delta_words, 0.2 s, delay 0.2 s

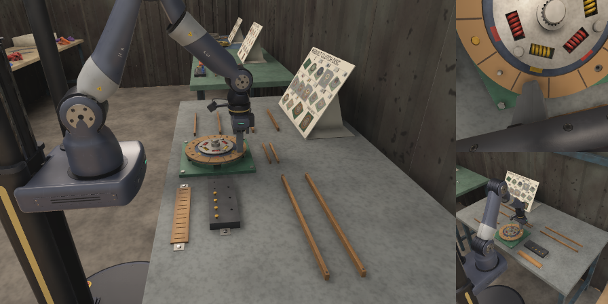R 24 446 895, 0 100 0, -7 0 100, 0. Base. Camera 498, -1 46 89, 100 3 0

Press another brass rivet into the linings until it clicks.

R left 1 down 8 open 1 B500500500
